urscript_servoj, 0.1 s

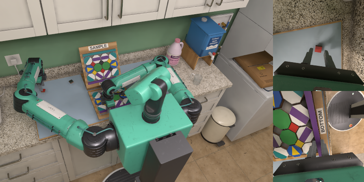R joints 86 10 -96 111 -96 85 11, 420 65 59, 0 0 -100, -100 0 0, 15. L joints 94 40 -110 56 102 -77 84, 749 423 55, 0 0 -100, 94 -35 0, 37. Torso joints 649. Base. Camera -412 373 1207, 59 -35 -73, -41 -91 11
servoj([1.5053, 0.1784, -1.6708, 1.9363, -1.6771, 1.4916, 0.1917]) # right
rq_move(220) # right
servoj([1.6388, 0.6980, -1.9165, 0.9830, 1.7830, -1.3447, 1.4676]) # left
rq_move(169) # left
set_torso([0.649])
set_base([0.000, 0.000, 0.0000])

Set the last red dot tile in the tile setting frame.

servoj([1.5059, 0.1785, -1.6710, 1.9367, -1.6763, 1.4930, 0.1917]) # right
rq_move(236) # right
servoj([1.6398, 0.6993, -1.9169, 0.9878, 1.7819, -1.3446, 1.4709]) # left
set_base([0.000, 0.000, -0.0002])
